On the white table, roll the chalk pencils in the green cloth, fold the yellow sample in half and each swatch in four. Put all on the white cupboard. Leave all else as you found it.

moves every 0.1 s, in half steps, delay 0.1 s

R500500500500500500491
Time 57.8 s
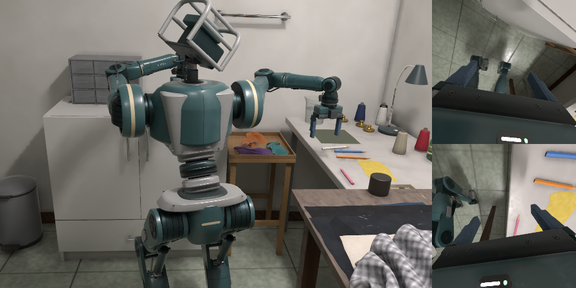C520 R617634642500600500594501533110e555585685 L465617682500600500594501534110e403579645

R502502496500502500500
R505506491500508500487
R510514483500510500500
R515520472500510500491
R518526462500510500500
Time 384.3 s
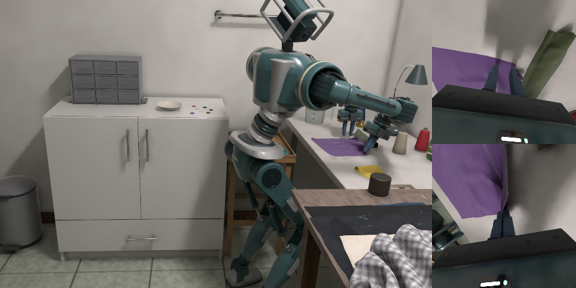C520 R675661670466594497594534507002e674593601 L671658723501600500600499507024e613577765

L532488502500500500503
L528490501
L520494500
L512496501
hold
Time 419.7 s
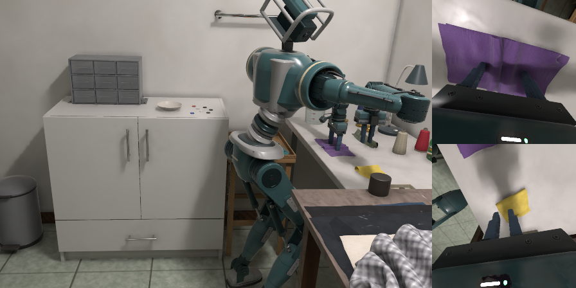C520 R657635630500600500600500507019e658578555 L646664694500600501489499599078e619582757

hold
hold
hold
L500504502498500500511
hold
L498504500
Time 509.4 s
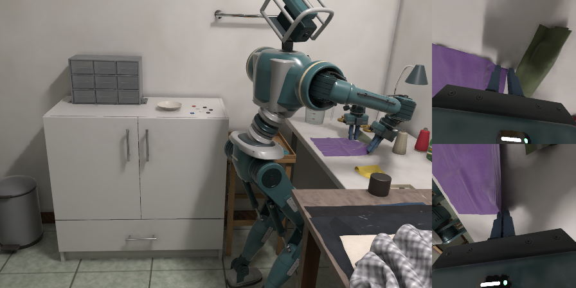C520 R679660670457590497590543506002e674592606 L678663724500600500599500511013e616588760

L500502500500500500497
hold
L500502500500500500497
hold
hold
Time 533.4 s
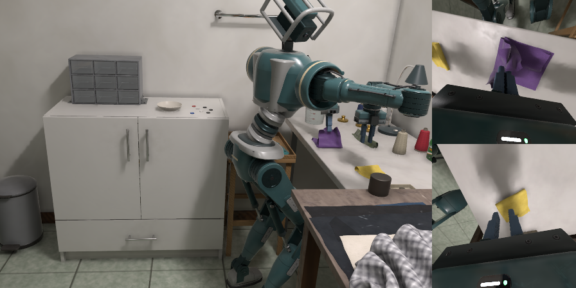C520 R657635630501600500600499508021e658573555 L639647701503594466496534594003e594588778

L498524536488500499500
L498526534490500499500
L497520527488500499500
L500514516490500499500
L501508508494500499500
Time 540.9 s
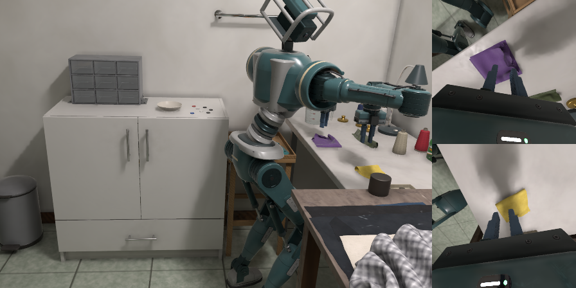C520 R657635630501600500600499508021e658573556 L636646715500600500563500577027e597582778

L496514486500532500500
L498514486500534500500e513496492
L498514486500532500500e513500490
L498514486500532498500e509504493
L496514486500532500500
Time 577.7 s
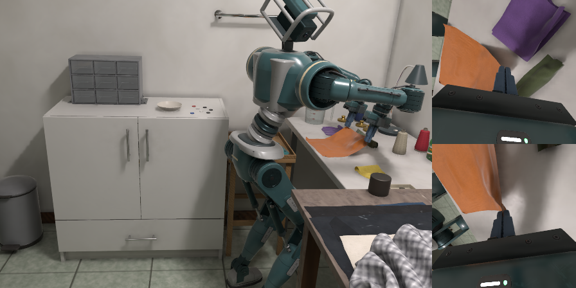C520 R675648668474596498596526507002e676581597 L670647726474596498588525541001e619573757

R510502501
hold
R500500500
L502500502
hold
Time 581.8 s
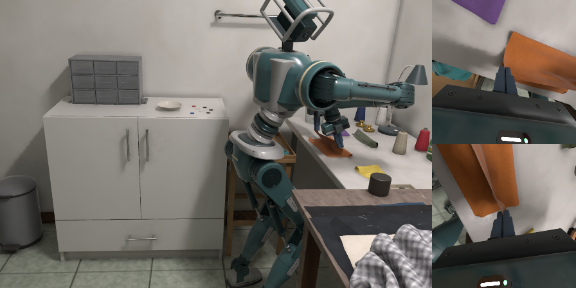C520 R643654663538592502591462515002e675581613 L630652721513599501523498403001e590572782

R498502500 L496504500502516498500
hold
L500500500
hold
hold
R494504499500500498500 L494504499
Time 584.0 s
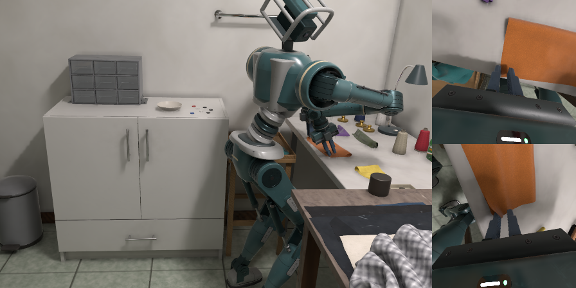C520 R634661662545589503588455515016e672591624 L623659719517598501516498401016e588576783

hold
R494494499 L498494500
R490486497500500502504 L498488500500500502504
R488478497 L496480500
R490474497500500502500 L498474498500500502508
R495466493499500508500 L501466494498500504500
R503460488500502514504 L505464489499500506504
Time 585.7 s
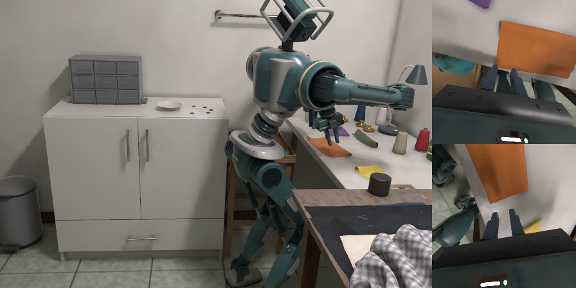C520 R634648657531595502594469513024e675583613 L624647716510599501516499401031e591569781

R561486473498502520500e500460383 L519496455
R569482468500504520500 L522496449498498502500
R566480464500504520500 L522496445498498502500
R560482461500502518500 L522498445498500504504
R549482456500502514500 L522500447498500504500
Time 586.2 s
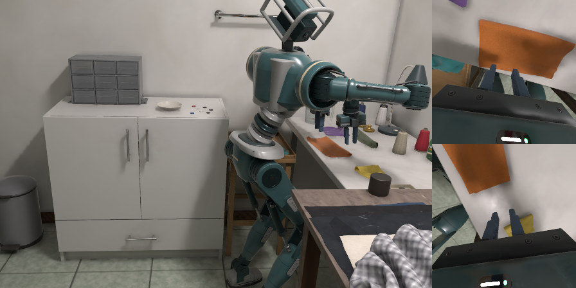C520 R651643649512599501599488511024e673575584 L629646703507600500518499402038e604569773

R542482449497502512500 L522504447500498502500e551500452
R540482443497502510500 L522506445500498502500
R535484441499502510500 L524506445498500504503
R532484446499502512500 L522506445498500504500
R525486455497502512500 L522508447500498502500
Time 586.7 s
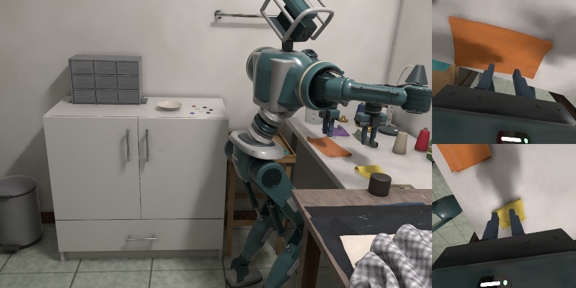C520 R662639634501600500600499509024e663572562 L636648688504600500519499402041e618571759

R516490468499502510500 L518510451500498502500
R508494481499502508500 L517514454
L515518456500500502500
L513522458
L511528460502500502500
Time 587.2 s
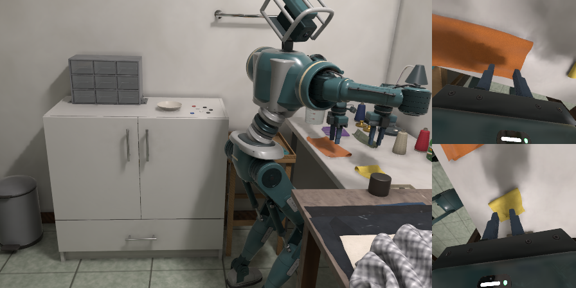C520 R665637628493600499600507507024e658572555 L640651675501600501520500402041e626575746

L510526467
L507520477502500502500
L505512487
hold
hold
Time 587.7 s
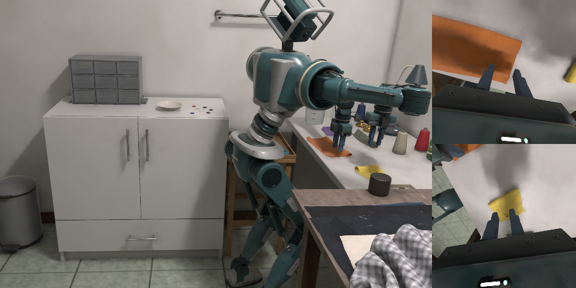C520 R665637628493600499600507507024e658572555 L642657668500600503520503402041e630579737

L500500500
hold
L500504500
L500510498
L502518496
L502522496
L502522498
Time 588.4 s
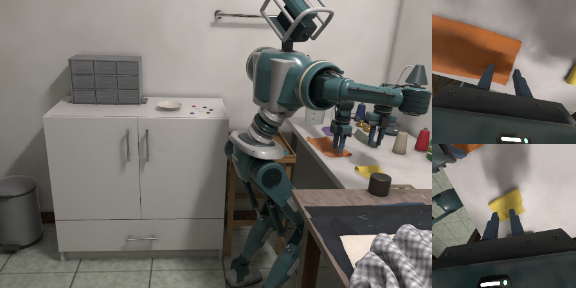C520 R665637628493600499600507507024e658572555 L642659668500600502520502402041e630581736

L500520498
L500516498
L500512500
hold
L500504502
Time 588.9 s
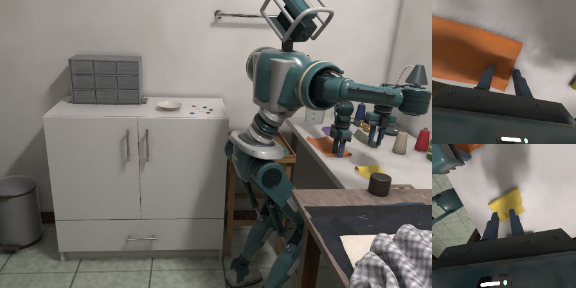C520 R665637628493600499600507507024e658572555 L643664667500600502520502402041e630584735

hold
hold
L500504500500500500497
hold
L500504500500500500496
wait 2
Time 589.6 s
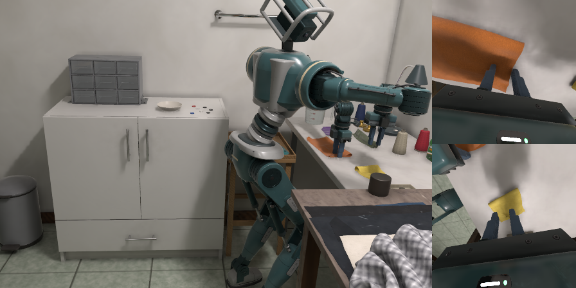C520 R665637628493600499600507507024e658572555 L642664667500600503520503402034e630584735

hold
L500504500498500500495
hold
hold
hold
L500504500500500500496
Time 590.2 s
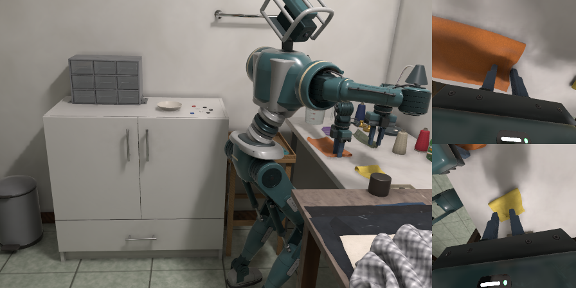C520 R665637628493600499600507507024e658572555 L642664667500600503519503402030e630584735

hold
hold
hold
L500504500498500500496
hold
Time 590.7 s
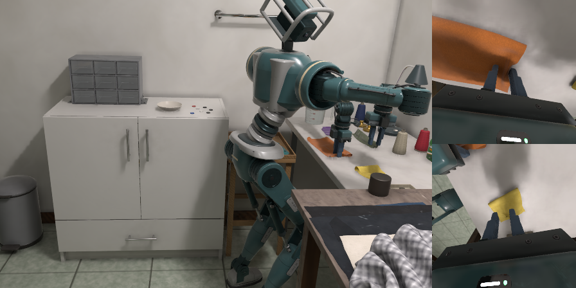C520 R665637628493600499600507507024e658572555 L642664667500600503519503402022e630584735

hold
hold
L500504500500500500496
hold
hold
hold
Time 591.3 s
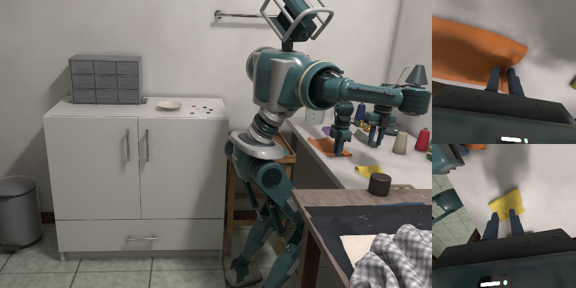C520 R665637628493600499600507507024e658572555 L642664667500600503519503402018e630584735

L500504500500500500495
hold
hold
hold
L500504502498498500495
hold
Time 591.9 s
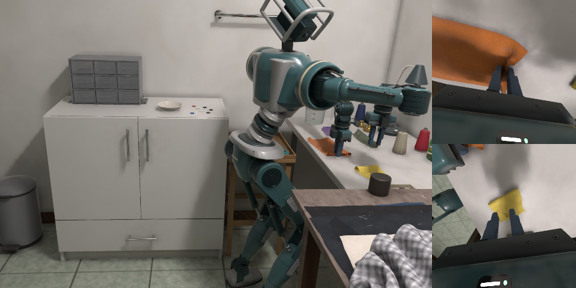C520 R665637628493600499600507507024e658572555 L642664667500600503519503402014e630584735

L500504502500500500497
hold
L500504502500500500497
hold
hold
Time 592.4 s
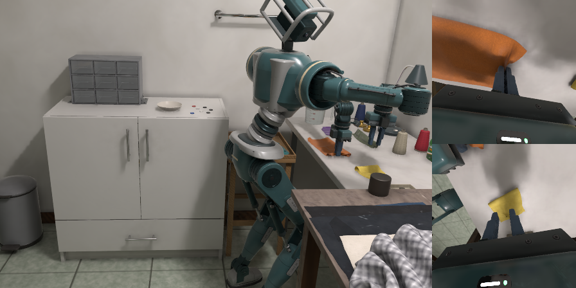C520 R665637628493600499600507507024e658572555 L643664667500600502519502402003e630584735

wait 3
L500494502
L498480504498500500500
L498468504
L499462506496500500500
L499464510496500498500
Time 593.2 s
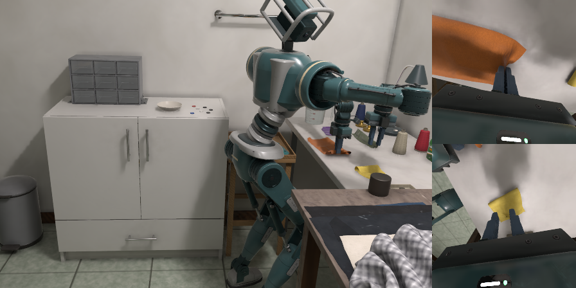C520 R665637628493600499600507507024e658572555 L642660668500600501519501402003e630581737

L499468512496500498500
L498472514496500500500
L498474516496500500500
L496476521496500498500
L495478523494500499500
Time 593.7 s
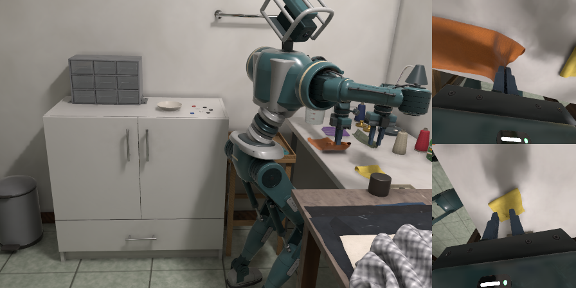C520 R665637628493600499600507507024e658572555 L642651671501600497519497402003e627577744

L495482525492500499500
L495484527492500499500
L496484531490500499500
L494486535490500499500
L492490537490500499500
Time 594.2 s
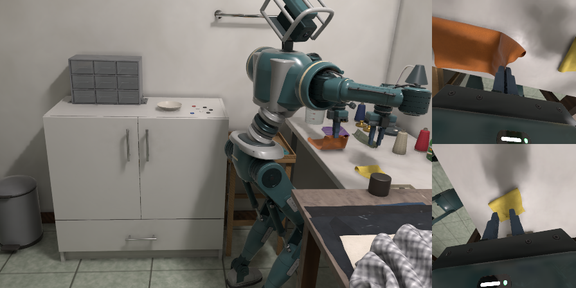C520 R665637628493600499600507507024e658572555 L641646679502599489519489403003e621575755

L494494535490500497500
L494500535488500497500
L494504537486500498500
L492506537486500498500e447504549
L494508537486500498500
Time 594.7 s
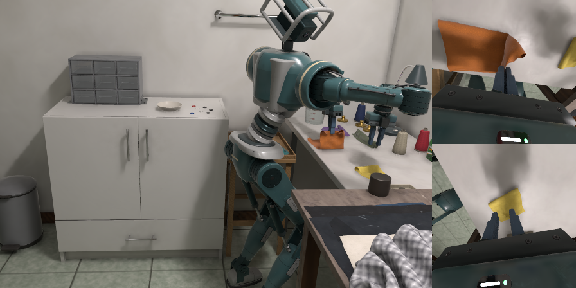C520 R665637628493600499600507507024e658572555 L639645689504597478519478404003e609576769

L494512537486500498500
L494514535486500498500
L494516535486500498500
L494520535488500497500
L494522535488498497500
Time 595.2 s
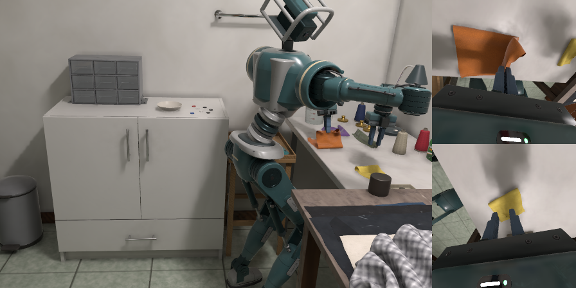C520 R665637628493600499600507507024e658572555 L637648699506593465518464408003e594579779

L494524531488498497500
L495518523488500497500
L498512514490500497500
L501506508494500499500
hold
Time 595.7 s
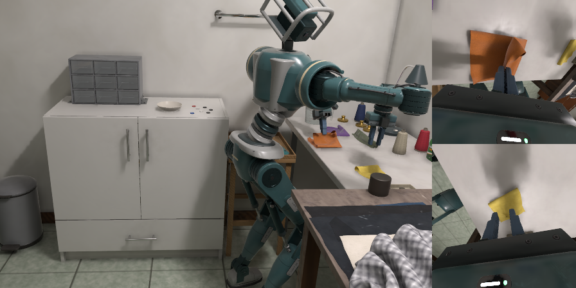C520 R665637628493600499600507507024e658572555 L636653706509588454518453413003e583583784

hold
hold
hold
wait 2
L500500498
hold
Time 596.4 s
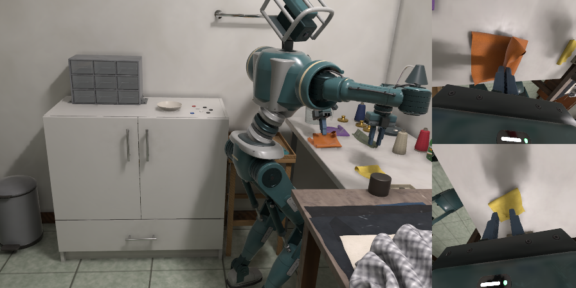C520 R665637628493600499600507507024e658572555 L636653706509588454518453414003e582583784

hold
hold
L499504506498500500500
L497508512496500498500
L496512517496500498500
L496514519496500498500
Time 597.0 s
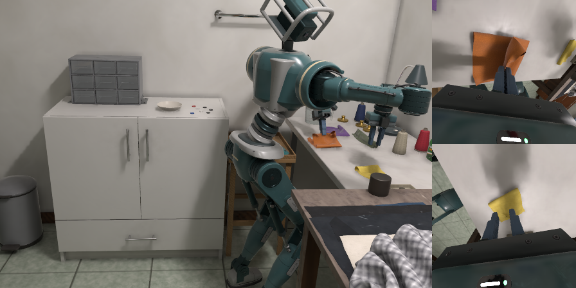C520 R665637628493600499600507507024e658572555 L635654707509587452517451414003e581584785

L496514519
L498512516498500500500
L498512514498500500500
L499508510498500500500
L498504504498500500500
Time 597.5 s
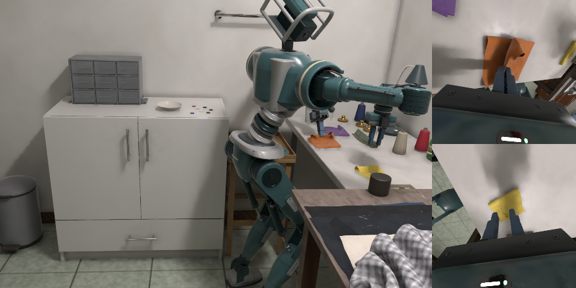C520 R665637628493600499600507507024e658572555 L635658712509586450517449416003e577585786

hold
hold
hold
L500500500500500500517
hold
hold
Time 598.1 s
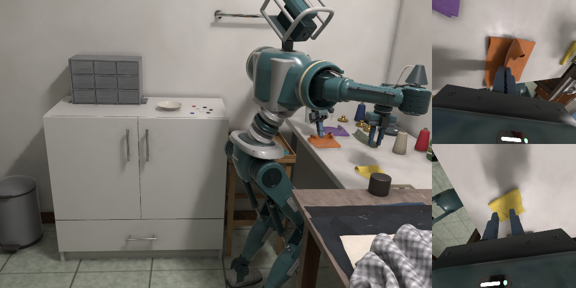C520 R665637628493600499600507507024e658572555 L634658712509586449517448416005e576586786

hold
hold
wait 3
L499496506
L499492512502500500503
L498486518
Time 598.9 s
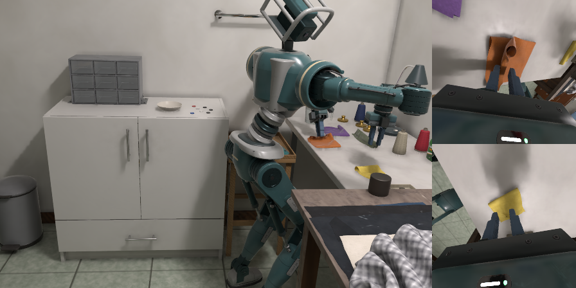C520 R665637628493600499600507507024e658572555 L634658713509586449517448416020e576585786

L496480521504500500503
L495472523508500501500
L495468523510500503500
L496468521513500505500
L498474516512500503500
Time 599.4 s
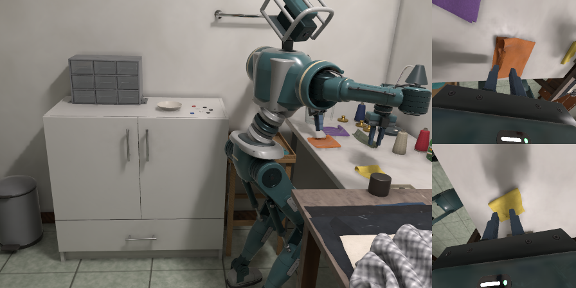C520 R665637628493600499600507507024e658572555 L633651719508589455518455413024e572582787

L499486508508500501500
L500496504502500502503
L500500500
L500500500500500500500
hold
hold
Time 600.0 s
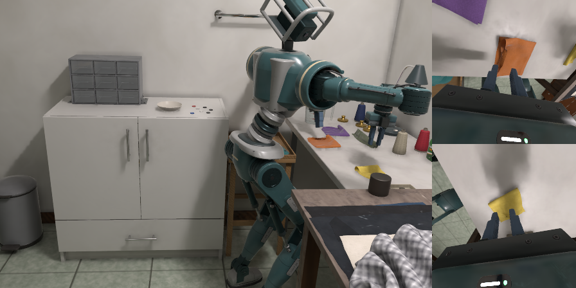C520 R665637628493600499600507507024e658572555 L633648721507591460518459411027e572579788

L500502500503486506500
L502502498505474509500e512490499
L502502496507470511500
L501502494507470511500
L501502492505468511500
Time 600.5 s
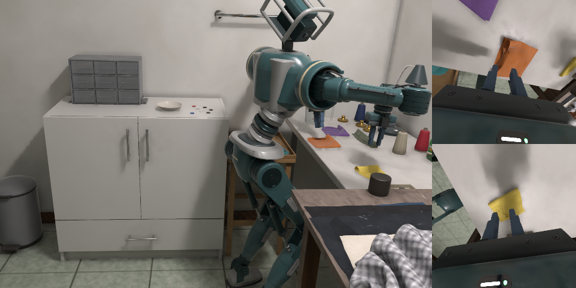C520 R665637628493600499600507507024e658572555 L633649720508593465537465414027e574578787

L503504492505468511500
L503504490508470513500
L503504490508470513500
L503504488505470511500
L501504488505468511500
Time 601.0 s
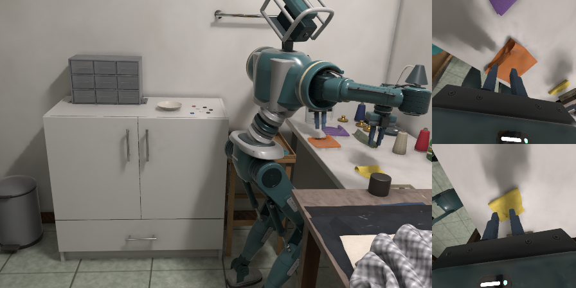C520 R665637628493600499600507507024e658572555 L634649718506596473564476427027e580578785

L501506490507468511500
L503506490507470511500
L503506488507468509500e529498489
L503508488507466507500e527498489
L503510488507466507500e529500487
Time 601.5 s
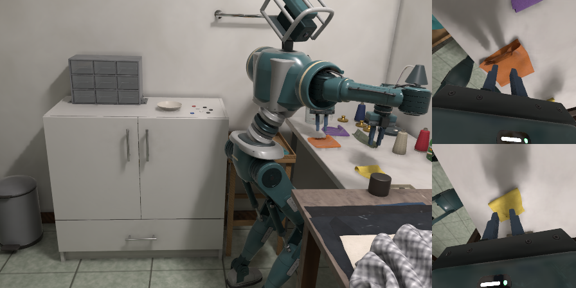C520 R665637628493600499600507507024e658572555 L635651714504598481585487449027e588578783

L502510486507466507500
L504510485509466505500
L502512486509466505500
L503514488509466505500
L503514490509466507500
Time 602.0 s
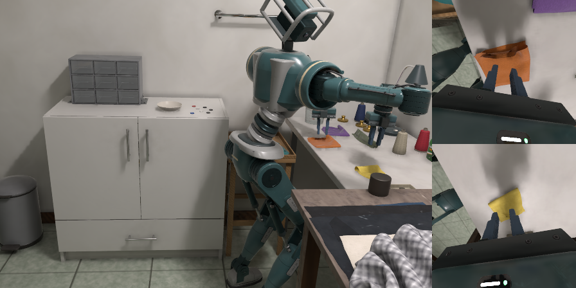C520 R665637628493600499600507507024e658572555 L635654711503599490598495479027e596579778

L501514494507466507500
L500514496507466505500
L500514498506472503500
L500516500506478501500
L500516502504482500500
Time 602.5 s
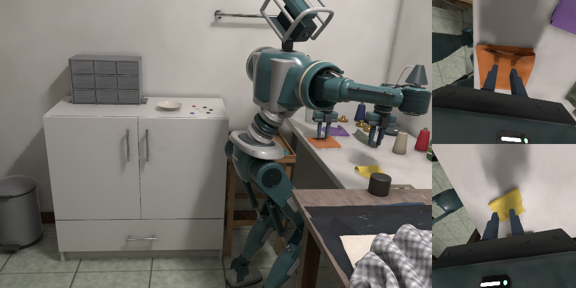C520 R665637628493600499600507507024e658572555 L636658709500600498600500508027e602582774

L498512504504484500500
L497508508502490502500
L497504512
L498502518500500500500
L496502521
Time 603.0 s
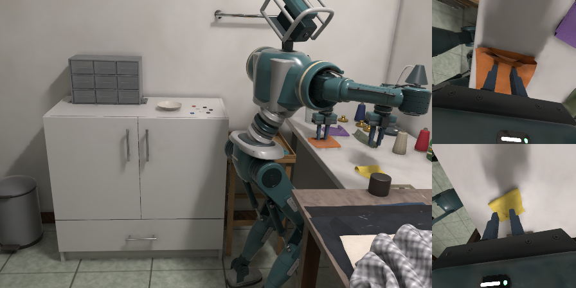C520 R665637628493600499600507507024e658572555 L635661712500600500598500518027e602584774

L495502523e483492512
L495502523500500500497e483490512
L496502519500500500509
L498504514
L499504508
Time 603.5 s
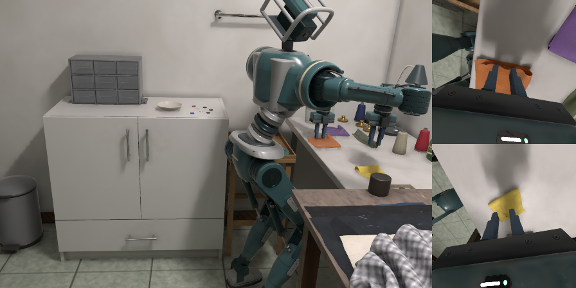C520 R665637628493600499600507507024e658572555 L634661717500600500598500518026e597582777

L500506504
L500508500
L500508500
L500506500
L500506500
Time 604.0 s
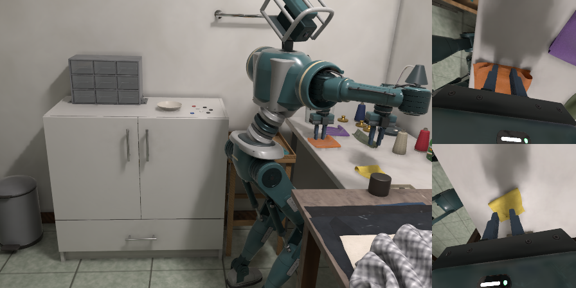C520 R665637628493600499600507507024e658572555 L634663718500600500598500518026e596583778

hold
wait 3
L498502504500502500500
L497502508500504500500
L498502514500504500500
L496502519500506500500
